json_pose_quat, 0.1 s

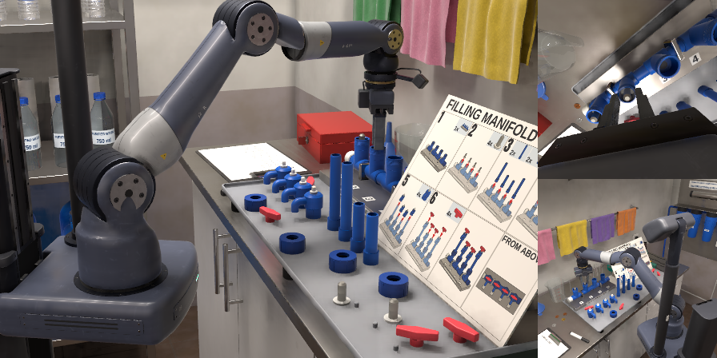R 512 406 164, 0 0 -100, 9 -100 0, 30. Base. Camera 473 -1126 580, -12 94 -31, 99 13 -1
{"arm": {"position": [0.512, 0.406, 0.164], "rotation": [0.000, 0.999, 0.043, 0.001], "gripper": 0.030}, "base": [0.000, 0.000, 0.000]}

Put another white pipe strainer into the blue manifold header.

{"arm": {"position": [0.513, 0.396, 0.182], "rotation": [-0.001, 0.999, 0.043, 0.001]}}
